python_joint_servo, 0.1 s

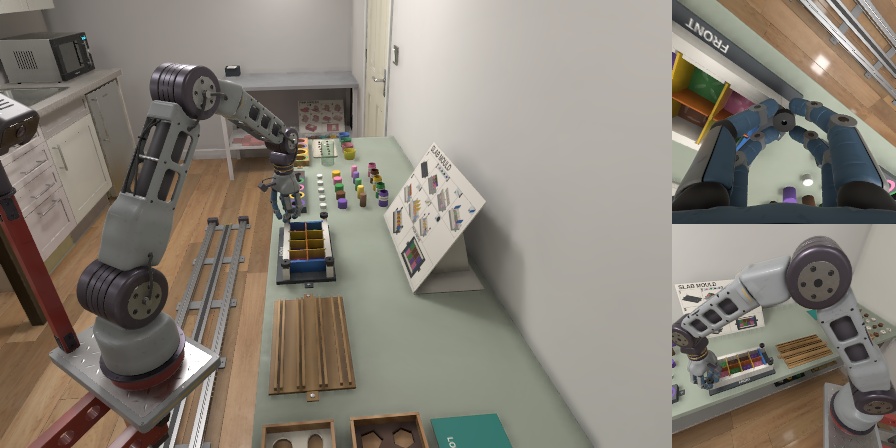R joints -4 32 96 0 52 -71, 888 46 66, -1 0 -100, 26 97 0, 11, tips 18 -14 147, 18 14 147, -18 14 147, -18 -14 147. Torso joints 296. Base. Camera -8 -715 708, 73 47 -50, 54 -84 -1
arm.servo_j([-0.078, 0.551, 1.682, 0.006, 0.913, -1.234])
arm.gripper.move(0.011)
arm.move_thumb(0.018, -0.014, 0.147)
arm.move_index(0.018, 0.014, 0.147)
arm.move_middle(-0.018, 0.014, 0.147)
arm.move_ring(-0.018, -0.014, 0.147)
torso.move(0.296)
base.move(0.000, 0.000, 0.000)

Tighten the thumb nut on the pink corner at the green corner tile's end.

arm.servo_j([-0.080, 0.550, 1.684, 0.001, 0.909, -1.753])
arm.move_middle(-0.018, 0.014, 0.146)
